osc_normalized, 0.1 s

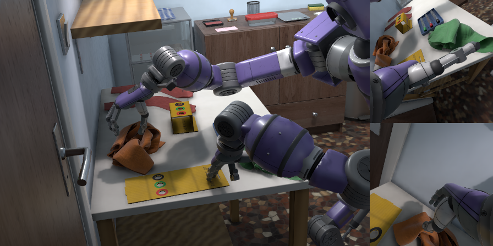R 690 -298 896, 15 -5 -99, 95 -26 16, 51, tips 15 14 124, 21 80 125, 4 80 125, -13 80 121. L 526 -2 798, 5 30 -95, 12 95 30, 65, tips 123 -19 41, 21 -42 64, 0 -158 95, -18 -145 97. Base. Camera 984 797 1432, -35 -83 -43, -90 43 -8

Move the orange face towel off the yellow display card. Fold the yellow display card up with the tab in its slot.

[0.004, 0.002, 0.000, 0.000, 0.000, 0.000, -0.08, 0.000, 0.000, 0.000, 0.000, 0.000, 0.000, 0.000, 0.000, 0.000, 0.000, 0.000, 0.000, 0.000, 0.000, 0.000, 0.000, 0.000, 0.000, -0.05, 0.000, 0.000, 0.000, 0.000, 0.000, 0.000, 0.014, 0.007, 0.007, 0.000, 0.000, 0.000, 0.000, 0.000, 0.000]
